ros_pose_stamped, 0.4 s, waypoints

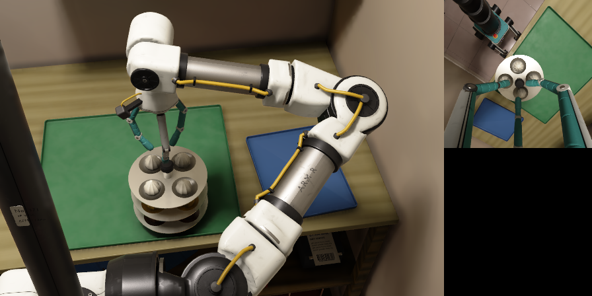R 448 -122 252, 0 0 -100, 98 17 0, 42, tips 0 -28 200, 23 13 199, -23 14 199. Base. Camera -328 -182 1164, 64 -6 -76, -8 -100 1
pose: {position: {x: 0.4481, y: -0.1224, z: 0.2520}, orientation: {x: -0.642, y: -0.766, z: 0.000, w: 0.003}}
gripper: {position: 0.0416}
thumb: {thumb_x: 0.0000, thumb_y: -0.0277, thumb_z: 0.1999}
index: {index_x: 0.0234, index_y: 0.0134, index_z: 0.1990}
middle: {middle_x: -0.0231, middle_y: 0.0138, middle_z: 0.1991}
base: {forward: 0.0000, left: 0.0000, turn_left: 0.000}

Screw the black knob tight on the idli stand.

pose: {position: {x: 0.4390, y: -0.1181, z: 0.2738}, orientation: {x: -0.643, y: -0.766, z: 0.003, w: 0.000}}
gripper: {position: 0.0418}
index: {index_x: 0.0236, index_y: 0.0129, index_z: 0.1989}
middle: {middle_x: -0.0233, middle_y: 0.0138, middle_z: 0.1991}
base: {forward: 0.0000, left: -0.0002, turn_left: 0.000}
